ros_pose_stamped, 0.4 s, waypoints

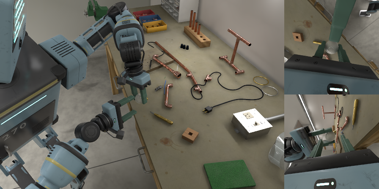R 405 285 124, 16 98 -9, 17 -11 -98, 58. L 408 334 125, 18 -3 -98, -97 14 -19, 39. Camera 824 -194 727, -46 60 -65, 81 59 -3
right_pose: {position: {x: 0.4051, y: 0.2848, z: 0.1245}, orientation: {x: -0.737, y: -0.010, z: -0.115, w: 0.666}}
right_gripper: {position: 0.0578}
left_pose: {position: {x: 0.4084, y: 0.3343, z: 0.1249}, orientation: {x: -0.653, y: 0.752, z: -0.071, w: 0.061}}
left_gripper: {position: 0.0391}

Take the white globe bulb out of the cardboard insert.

right_pose: {position: {x: 0.4036, y: 0.3068, z: 0.1278}, orientation: {x: -0.737, y: -0.010, z: -0.115, w: 0.666}}
left_pose: {position: {x: 0.4086, y: 0.3343, z: 0.1250}, orientation: {x: -0.653, y: 0.751, z: -0.072, w: 0.061}}
left_gripper: {position: 0.0333}
